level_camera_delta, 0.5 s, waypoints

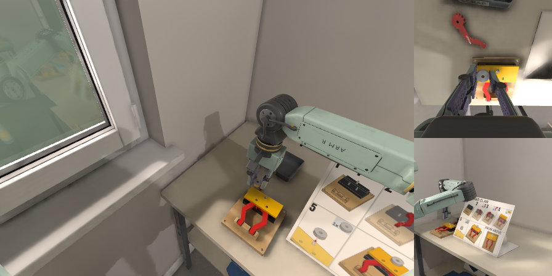R 158 472 368, 0 100 1, 76 0 -65, 25. Base. Camera 571, 0 64 77, 100 0 0

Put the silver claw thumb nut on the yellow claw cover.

R526511470500500500475 B500500500
